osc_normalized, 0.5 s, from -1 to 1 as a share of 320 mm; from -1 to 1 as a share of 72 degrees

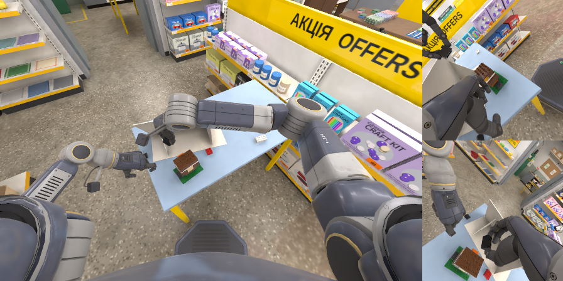R 420 158 1053, 0 -1 -100, 72 69 -1, 20, tips 16 29 124, 25 69 126, 6 59 123, -10 43 56, -22 42 51. L 341 281 912, -1 0 -100, -34 94 0, 34, tips 15 -13 110, 15 -80 110, 6 -43 74, -10 -40 66, -21 -39 59. Base. Head 0 56. Camera 102 4 1512, 56 0 -83, 0 -100 0

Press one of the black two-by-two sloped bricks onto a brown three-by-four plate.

[0.000, 0.000, 0.000, 0.000, 0.000, 0.000, 0.89, 0.000, 0.000, 0.000, 0.000, 0.000, 0.000, 0.000, 0.000, 0.000, 0.000, 0.000, 0.000, 0.000, 0.000, 0.000, 0.000, 0.000, 0.000, 0.000, 0.000, 0.000, 0.30, 0.000, 0.000, 0.000, 0.000, 0.000, 0.000, 0.000, 0.000, 0.000, 0.000, 0.000, 0.000, 0.000, 0.000, 0.000, -0.066, 0.158, -0.075, 0.000, 0.000]
